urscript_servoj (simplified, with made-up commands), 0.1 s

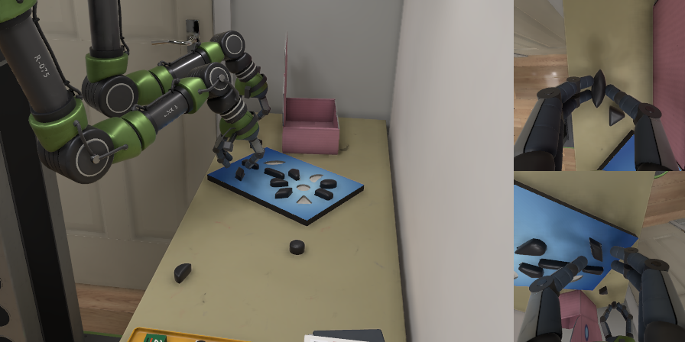R joints -60 10 93 -23 -74 -110, 353 230 863, -10 31 -95, -99 4 12, 33, tips 0 -26 145, 12 24 147, -12 24 146. L joints 49 -10 115 19 -74 117, 332 520 859, -9 31 -95, 99 -11 -13, 15, tips 0 16 145, 12 -16 147, -12 -17 146. Torso joints 664. Base. Camera 599 -1012 1487, -14 88 -46, 99 16 0
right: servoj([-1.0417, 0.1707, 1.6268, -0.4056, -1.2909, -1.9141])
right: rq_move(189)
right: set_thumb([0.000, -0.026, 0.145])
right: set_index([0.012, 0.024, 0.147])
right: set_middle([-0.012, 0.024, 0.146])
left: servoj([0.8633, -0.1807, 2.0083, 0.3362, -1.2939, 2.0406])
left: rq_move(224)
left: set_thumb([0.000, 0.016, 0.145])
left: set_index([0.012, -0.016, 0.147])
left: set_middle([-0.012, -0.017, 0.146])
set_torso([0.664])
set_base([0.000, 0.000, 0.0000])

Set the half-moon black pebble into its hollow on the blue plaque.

right: servoj([-0.9925, 0.0354, 1.8133, -0.3966, -1.3118, -1.9393])
right: set_thumb([0.000, -0.025, 0.145])
right: set_index([0.012, 0.024, 0.146])
left: servoj([0.8489, -0.2492, 2.1827, 0.3702, -1.5240, 1.9832])
left: rq_move(253)
left: set_thumb([0.000, 0.009, 0.143])
left: set_index([0.012, -0.010, 0.145])
left: set_middle([-0.012, -0.011, 0.144])
set_base([0.000, 0.000, -0.0003])
